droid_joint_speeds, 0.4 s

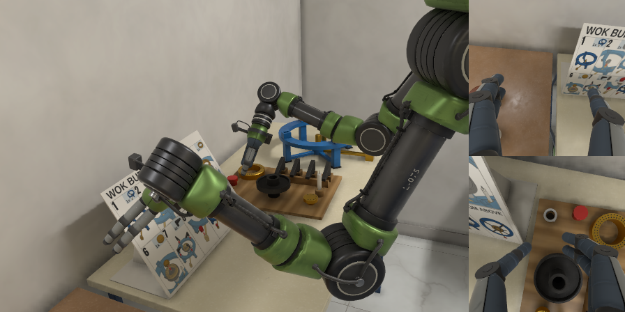R joints 5 25 84 46 -103 72, 667 -177 126, 35 11 -93, 31 -95 0, 48, tips 0 -33 145, 12 32 147, -12 32 147. L joints 35 20 114 62 -111 76, 590 400 287, 67 0 -74, 0 -100 0, 126, tips 0 75 145, 12 -74 147, -12 -74 147. Torso joints 688. Base. Camera 73 916 719, 46 -79 -41, -88 -47 -8

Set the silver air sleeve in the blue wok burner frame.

[-0.03, 0.32, -0.63, -0.05, 0.04, -0.29, 0.62, 0.000, 0.000, 0.000, 0.000, 0.000, 0.000, 0.000, 0.000, 0.000, 0.00, 0.00, -0.01, 0.00, 0.00, 0.00, 0.00, 0.000, 0.000, 0.000, 0.000, 0.000, 0.000, 0.000, 0.000, 0.000, 0.000, 0.000, 0.000, 0.000]
